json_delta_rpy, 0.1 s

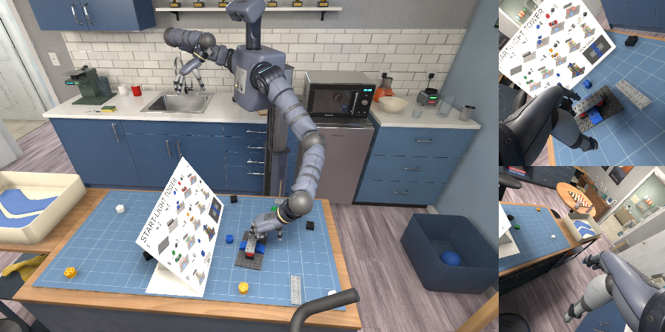R 374 11 447, 0 0 -100, 100 0 0, 96, tips 15 -12 123, 21 106 124, 4 106 125, -13 107 122, -28 104 102. L 310 658 102, 0 0 -100, -80 60 0, 60, tips 15 3 124, 15 -100 125, 6 -43 74, -10 -41 66, -21 -40 59. Base. Camera 599 1169 819, -33 -75 -57, -91 41 -1

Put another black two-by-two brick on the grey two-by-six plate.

{"left": {"position": {"x": 0.2, "y": -11.5, "z": 5.4}, "rotation": {"roll": 0.1, "pitch": 0.0, "yaw": -2.5}, "grip": 0.45, "thumb": {"thumb_x": -0.4, "thumb_y": -4.3, "thumb_z": -0.7}, "index": {"index_x": 0.0, "index_y": 7.5, "index_z": -0.6}}}
